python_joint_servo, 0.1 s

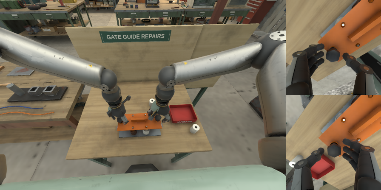R joints 104 29 -114 123 -69 1 130, 414 -112 969, 0 1 -100, 62 78 0, 51, tips 0 -35 145, 23 33 147, 0 34 147, -23 33 147. L joints 115 21 -128 123 -55 5 -131, 419 109 969, 1 1 -100, -72 -69 -1, 50, tips 0 35 145, 23 -33 147, 0 -33 147, -23 -33 146. Torso joints 801. Base. Camera 132 -5 1523, 64 -4 -77, -6 -100 0
right.servo_j([1.810, 0.501, -1.983, 2.141, -1.206, 0.020, 2.273])
right.gripper.move(0.051)
right.move_thumb(0.000, -0.035, 0.145)
right.move_index(0.023, 0.033, 0.147)
right.move_middle(0.000, 0.034, 0.147)
right.move_ring(-0.023, 0.033, 0.147)
left.servo_j([2.006, 0.373, -2.227, 2.142, -0.965, 0.088, -2.282])
left.gripper.move(0.050)
left.move_thumb(0.000, 0.035, 0.145)
left.move_index(0.023, -0.033, 0.147)
left.move_middle(0.000, -0.033, 0.147)
left.move_ring(-0.023, -0.033, 0.146)
torso.move(0.801)
base.move(0.000, 0.000, 0.000)

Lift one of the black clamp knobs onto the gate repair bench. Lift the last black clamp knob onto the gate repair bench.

right.servo_j([1.810, 0.501, -1.983, 2.141, -1.206, 0.020, 2.271])
right.gripper.move(0.045)
right.move_thumb(0.000, -0.031, 0.145)
right.move_index(0.023, 0.029, 0.147)
right.move_middle(0.000, 0.030, 0.147)
right.move_ring(-0.023, 0.029, 0.147)
left.servo_j([2.009, 0.370, -2.230, 2.141, -0.962, 0.091, -2.324])
left.gripper.move(0.045)
left.move_thumb(0.000, 0.032, 0.145)
left.move_index(0.023, -0.029, 0.147)
left.move_middle(0.000, -0.029, 0.147)
left.move_ring(-0.023, -0.030, 0.146)
